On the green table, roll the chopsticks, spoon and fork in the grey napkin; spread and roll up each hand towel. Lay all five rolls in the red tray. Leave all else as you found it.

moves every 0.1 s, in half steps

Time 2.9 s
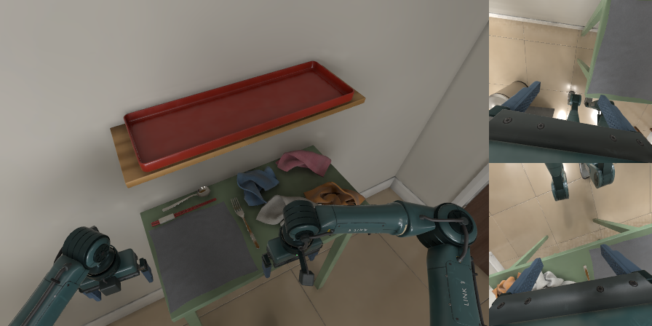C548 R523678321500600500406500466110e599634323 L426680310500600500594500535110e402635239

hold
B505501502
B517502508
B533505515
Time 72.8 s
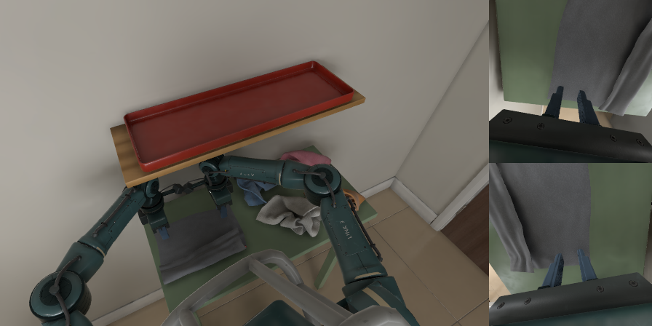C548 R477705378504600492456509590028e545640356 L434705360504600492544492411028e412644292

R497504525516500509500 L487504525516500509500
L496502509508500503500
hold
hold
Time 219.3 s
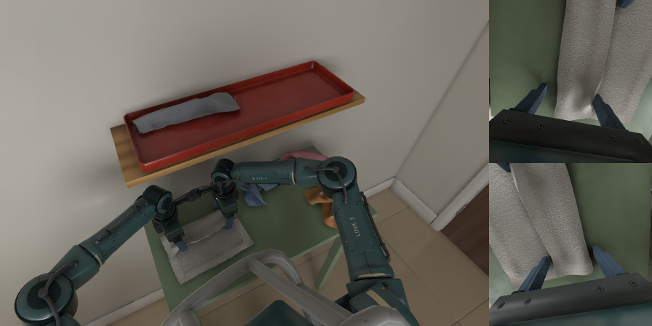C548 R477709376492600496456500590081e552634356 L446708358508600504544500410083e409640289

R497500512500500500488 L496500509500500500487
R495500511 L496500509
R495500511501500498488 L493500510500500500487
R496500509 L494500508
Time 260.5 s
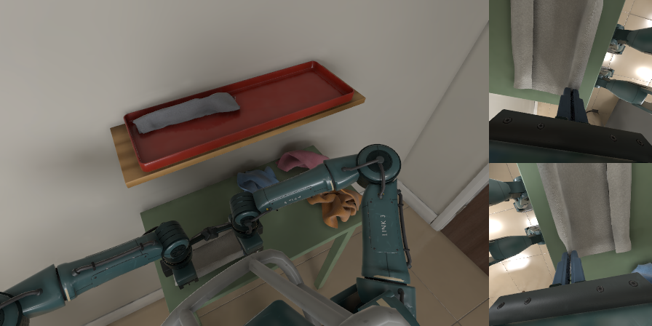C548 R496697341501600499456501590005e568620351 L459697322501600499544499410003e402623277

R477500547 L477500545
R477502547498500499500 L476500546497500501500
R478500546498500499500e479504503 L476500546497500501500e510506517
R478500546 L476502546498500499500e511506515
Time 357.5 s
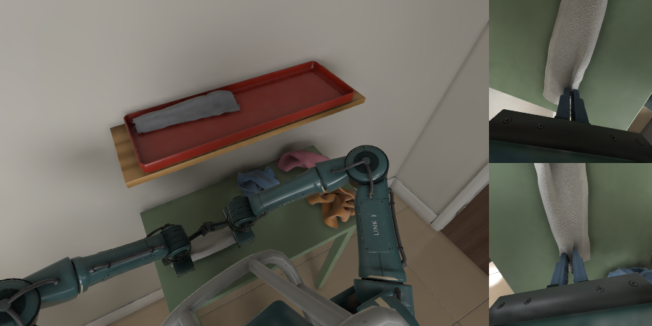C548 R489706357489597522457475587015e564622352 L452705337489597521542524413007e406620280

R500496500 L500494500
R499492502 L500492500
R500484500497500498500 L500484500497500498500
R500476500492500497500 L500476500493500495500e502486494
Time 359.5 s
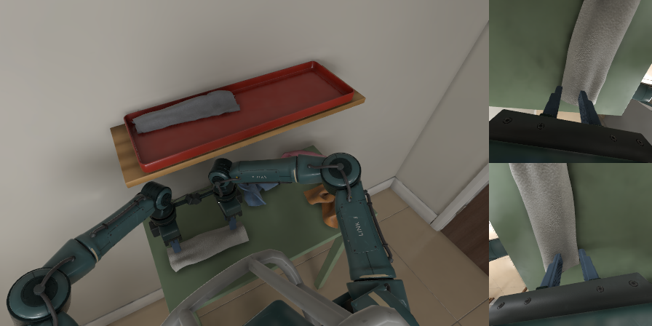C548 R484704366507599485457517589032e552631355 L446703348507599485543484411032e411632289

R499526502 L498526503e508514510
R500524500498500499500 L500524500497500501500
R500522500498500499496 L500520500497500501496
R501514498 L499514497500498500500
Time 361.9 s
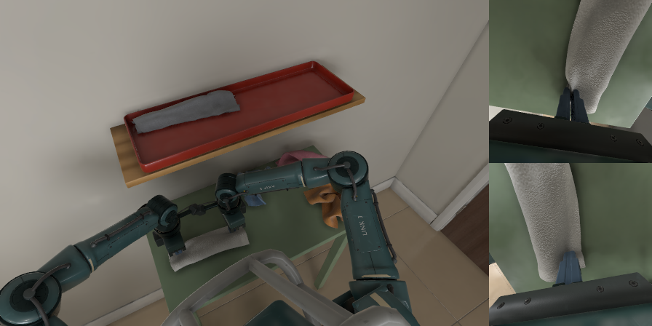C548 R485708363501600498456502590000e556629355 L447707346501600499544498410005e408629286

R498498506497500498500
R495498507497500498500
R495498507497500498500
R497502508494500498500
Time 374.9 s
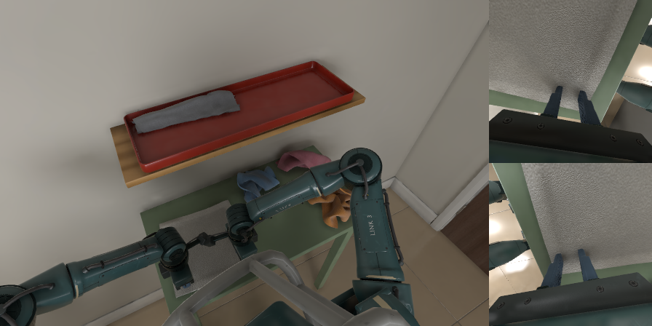C548 R494710341500600500456500590030e562625354 L454710325500600500544500410031e403624279

hold
R500508500497500501495 L500508500500500500495
R499508502498500499495 L500508500500500500495
L500506500500500500495
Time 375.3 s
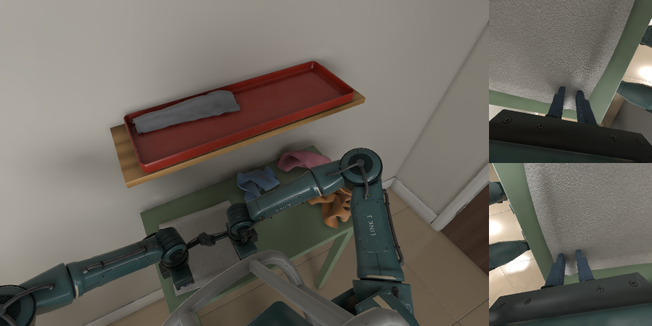C548 R493710341500600499456501590021e562625354 L454710325500600500544500410021e403624279

R500508500500500500495 L500508500500500500495
L499508502498500499495
R502508501500500500495 L497508501498500499495
L498508499500500500495
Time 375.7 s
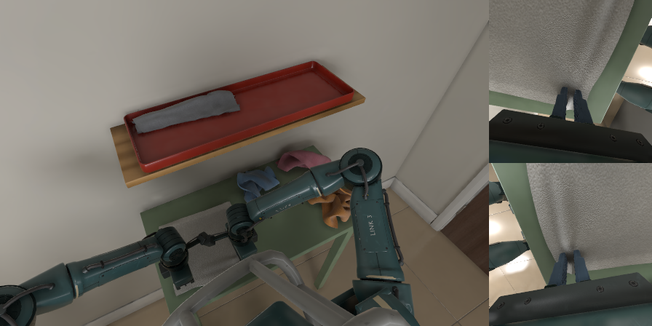C548 R493710341500600500456500590014e562625354 L454710325500600500544500410014e403625279

R502508501498500499495 L498508499500500500496
L498508499499500502496
R502508501500500500497
L498508499498500499497
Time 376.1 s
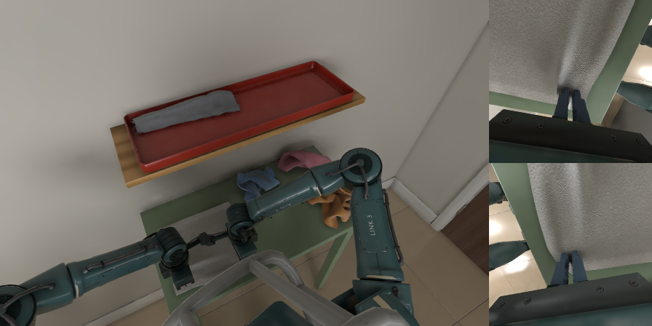C548 R493710341500600500457500590009e562625354 L454710325499600500544500410009e403624279

L498508499498500499500
hold
R503508499498498499497
R503508499498498499504 L498508499500500500497
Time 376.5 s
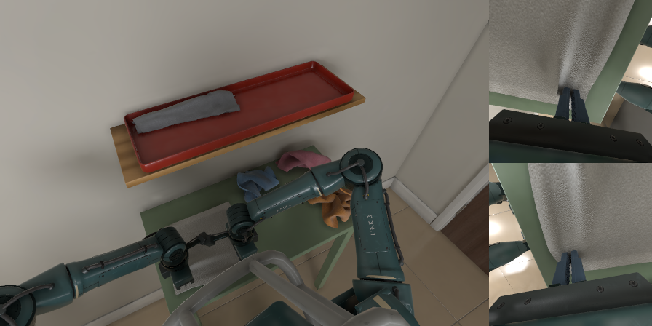C548 R493710341499600500456500590006e562625354 L454710325500600500544500410006e403624279

R502508501499500497504 L498508499500500500504
L498508499498500499504
L498508499497500501504
hold
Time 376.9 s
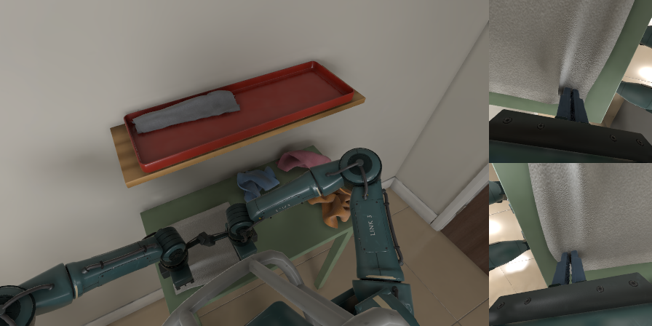C548 R493710341500600500456500590005e562625354 L454710325500600500544500410004e403625279

R502508501500500500500
R502508501500500500504
hold
hold
R504470501506500502500e511474491 L503470492506500502500
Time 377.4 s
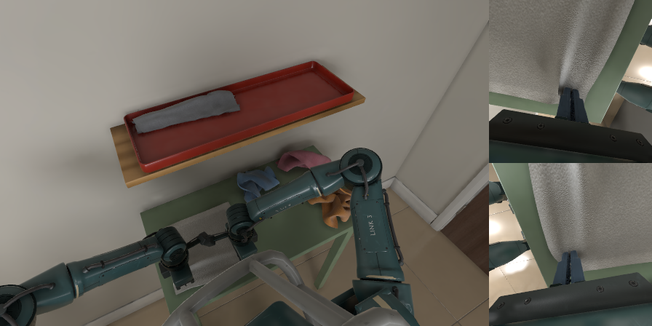C548 R493710341500600500456500590004e562625354 L454710325500600500544500410004e403624279

R506432499511500505500e525452481 L508432488509500504500
R506416495511500505500e529450479 L509416487511500505500
R507424493509500504500 L507424486508500506500
R506432495508500503500 L506432487508500506500
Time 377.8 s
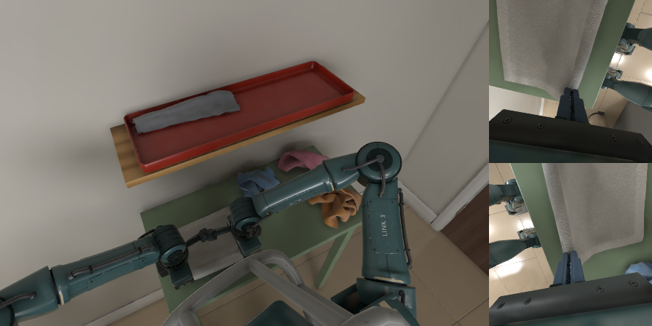C548 R495697341497600506456493590004e567616349 L456696323497600507544507410004e403615273

R508432496508500503500 L506432487509500504500e506460470
R506432495509500504500 L505430489508500503500e507460468
R507432493509500504500 L505430489507500505500
R508434491506500502500 L505434489507500505500
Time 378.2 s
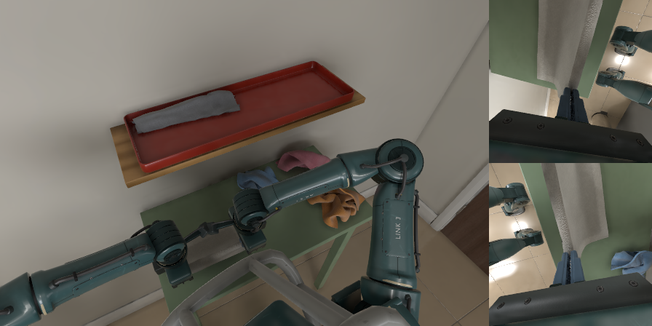C548 R496682339493599513457486589004e573609345 L457681320494599513543514411004e404607266

R507436490504500501500 L506436487505500503500
R505436489506500502500e514470476 L505436486503500502500
R505436489e515470474 L505434489503500502500
R508434488504500501500 L505434489503500502500
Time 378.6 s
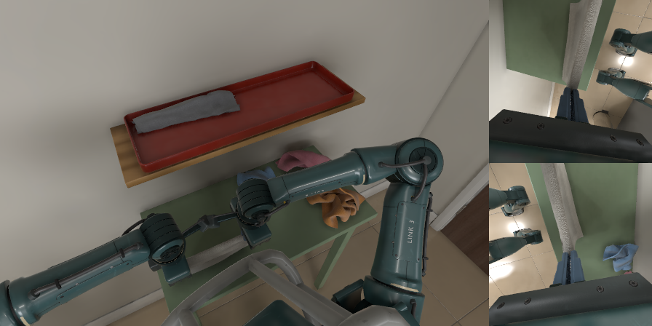C548 R497668337492598517457481588004e576603340 L458667317492598516543518412004e405602261

R507440490504500501500 L505440489503500502500
R505464493 L503464492e509482484
R501488498 L499488497e507488493
Le503496499
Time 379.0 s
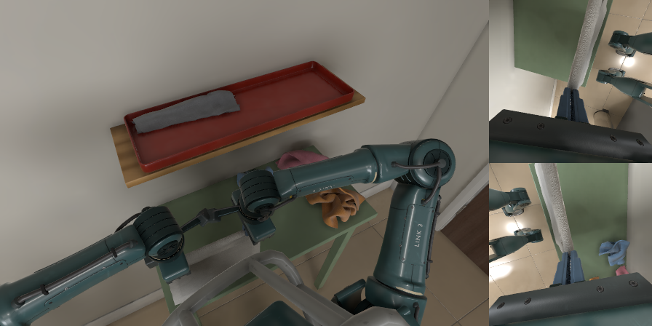C548 R498657335491598518457479588004e578601338 L459657315491598518543520412004e406599257

hold
hold
hold
hold
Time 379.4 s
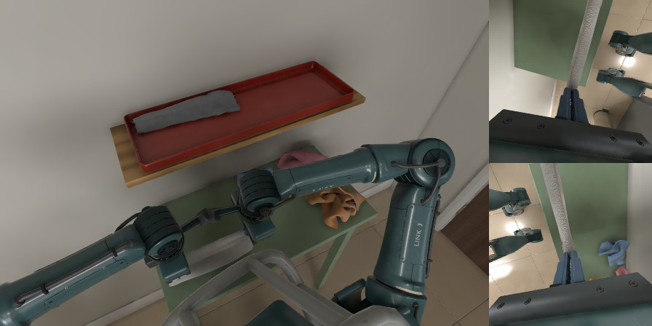C548 R498657335491598518457480588004e578601338 L459657315491598518543520412004e406599257

hold
hold
hold
hold
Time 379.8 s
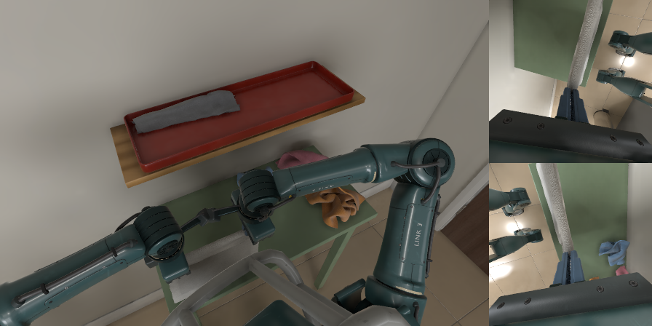C548 R498657335491598518457480588004e578601338 L459657315491598518543520412004e406599258

hold
hold
hold
hold
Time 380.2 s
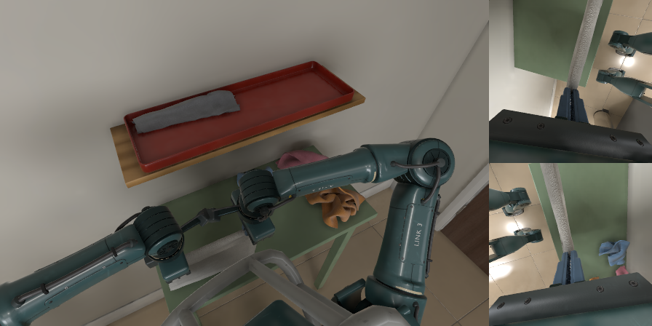C548 R498658335491598518457480588004e578601338 L459657315491598518543520412004e406599258

hold
hold
hold
R494524515503500502500 L493524514505500503500
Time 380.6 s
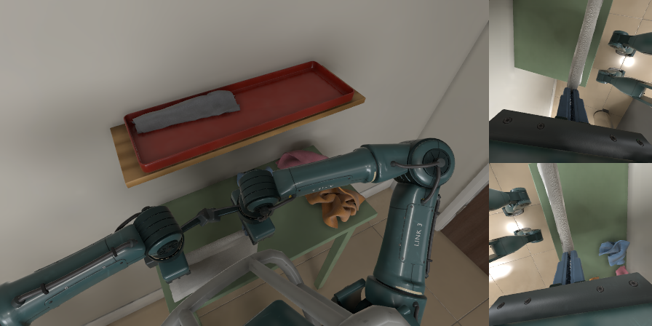C548 R498658335491598518457480588004e578601338 L459657315491598518543520412004e406599258

R487548530508500503500 L485546529508500506500
R481554538509500504500 L480554537508498506500
R479546541509500504500 L478548539508500506500
R481542542509500504500 L479544541508500506500
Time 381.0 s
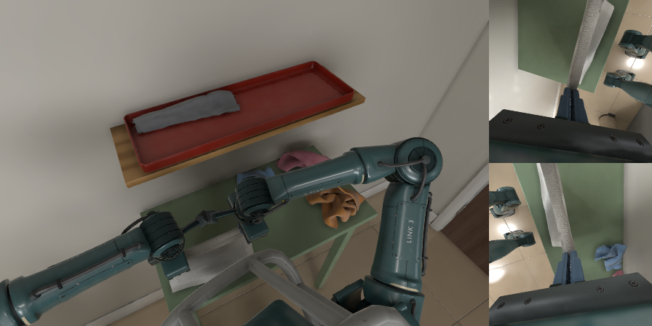C548 R494667342488596524457473586004e575604341 L456667323488596524542527413004e405602262

R481544542509500504500e485512511 L478544543509500504500
R481544542508500506500e483512510 L478544543509500504500
R478542543508500506500 L477544540507500505500
R479542544502500501500 L476544542502500501500e502518526
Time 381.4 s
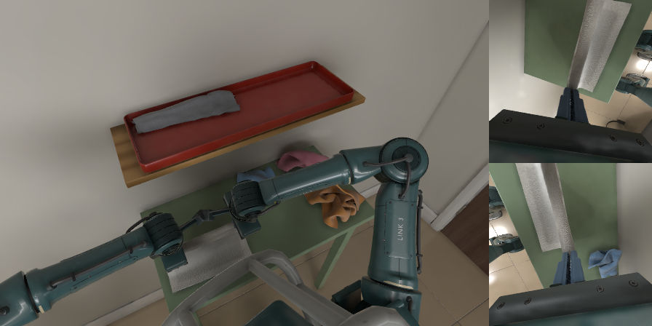C548 R491675350485595529458468585004e572608344 L452675331486595529541532415004e405606267

R478544546497500498500 L475546544496500499500
R478546546493500495500 L476546546494500498500
R480546547493500495500 L476546546492500497500
R480544547493500495500 L475546544492500497500
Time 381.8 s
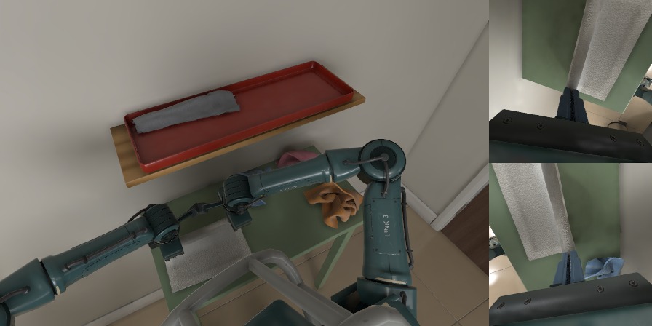C548 R486685359487596526458471586004e566614349 L448684340487596526542529414004e405613273

R480544547492500494500 L475546544491500496500
R478540550487502494500 L473542547489500495500
R475536554486502493500 L472536551486500493500e516536537
R477534555484500491500 L472534551483498493500
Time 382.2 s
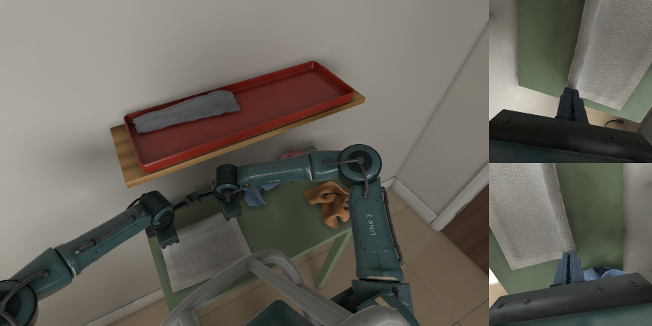C548 R481693370491598518457480588004e558622352 L443693350491598518543520412004e407621281

R481532550486500493500 L473532547486498495500
R491522528498500499500 L483522525497500501500
R501510503512500503500 L496510499510500507500
R508504488517500507500 L503504485516500509500
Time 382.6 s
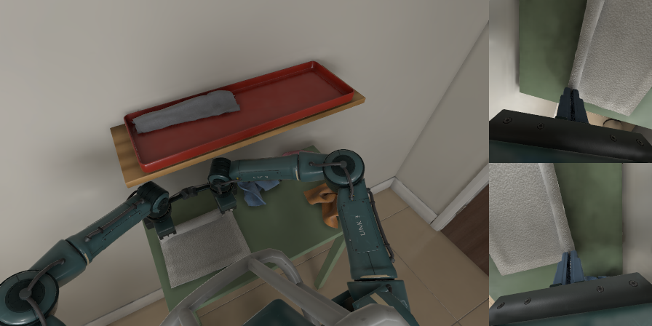C548 R477699377493599514457484589004e554626354 L439698357493599514543516411004e408625285

R509504487517500507500e516478494 L503504485516500509500
L501504491
R504500498
hold
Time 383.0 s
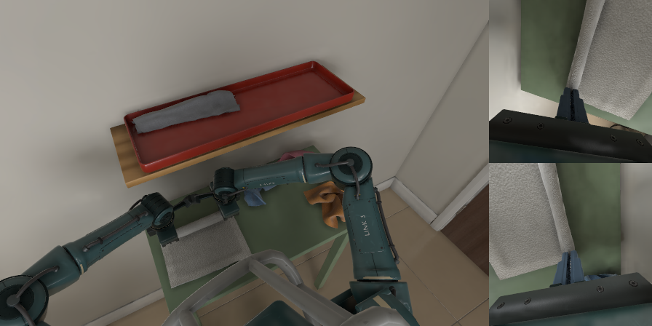C548 R478700374489597521457476587004e556623353 L440699355490597521543524413004e407623283

hold
R497506512498500499500 L494508508497500501500
R493514522495500497500 L488514518494500498500
R492518526492500494500 L484518523492500497500
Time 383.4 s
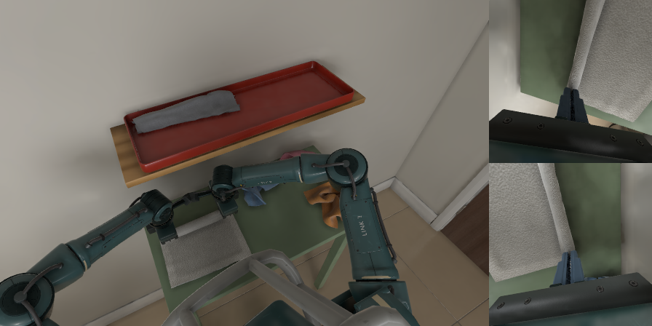C548 R477702377490598519457479588004e554625353 L439701358491598519543520412004e408625284

R493516522 L486516520494500498500
R502510504509502504500 L497510501508498506500
R512504486524502511500 L505504482524498514500e493466478
R514500476528500512500 L511500474529500515500
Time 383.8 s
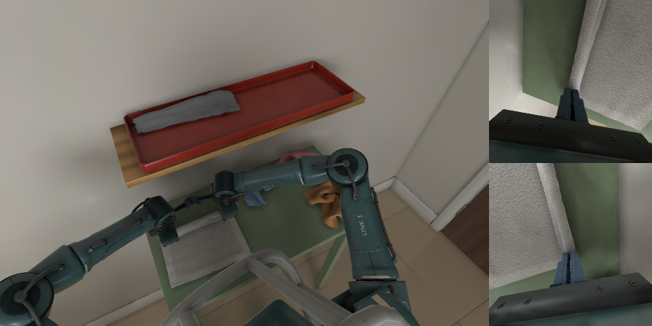C548 R478703376486595527458469586004e555625353 L439703357486595528542531415004e408624284

R514502476525500510500 L511502474523500513500
R513504477522500510500 L509506477519500511500
R512502479519500511500 L509504477519500511500
R509502487513500506500 L506502485513500506500
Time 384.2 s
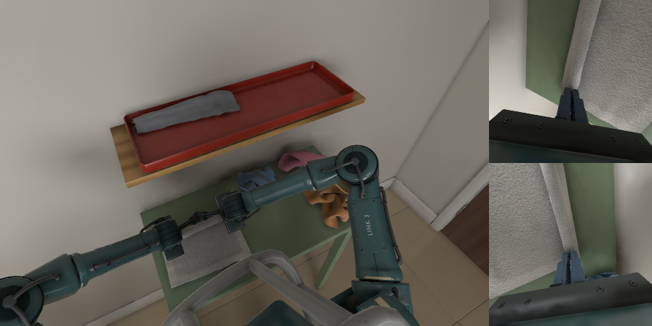C548 R480704372479589541461454580004e559621352 L442703352480589541539546420003e407620281

hold
hold
hold
R506504492508502503500 L502506489507500505500
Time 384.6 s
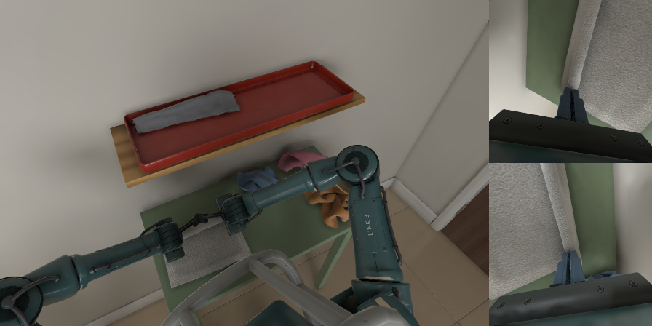C548 R480704371479588542461453579004e559621352 L442703352480588542539547420003e407619280

R510510482513502506500 L506512480513500509500
R510512482513500506500e508514506 L507512483514500507500e508494503
R507510490509500504500e509522508 L505510489509498504500e505498503
R506510495508502503500 L504510491505498503500e498508503
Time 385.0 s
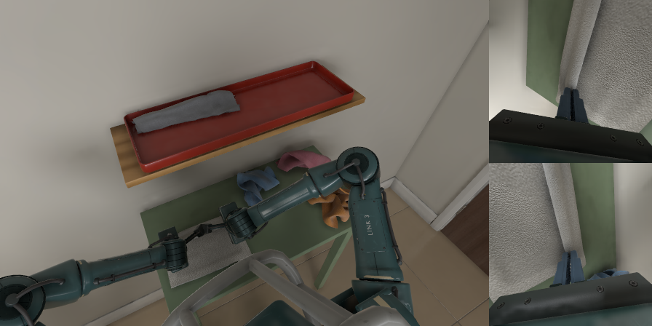C548 R482706368475583549463445575004e560624353 L443706349476583550537555425004e408619281

R505508493506502502500 L502510489505500503500e493516503
R503506495503500502500
R502504497502500501500
R503502499
